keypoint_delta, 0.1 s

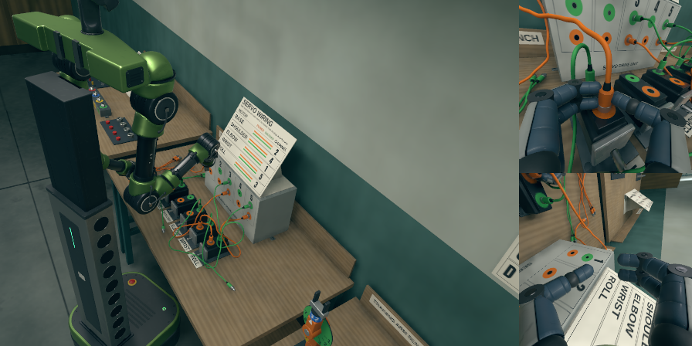R -151 1040 1525, -25 46 85, -26 -88 39, 30, tips 0 -24 129, 12 23 130, -12 23 131. L -292 1260 1554, 99 14 5, 6 -2 -100, 11, tips 0 14 127, 12 -14 130, -12 -14 130. Base. Camera 1359, 7 59 81, 99 -11 0

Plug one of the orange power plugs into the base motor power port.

R500500500501505498499497501t500500500i500501500m500501500 L500499501498502511500501488t500497498i500501498m500502498 B500500500
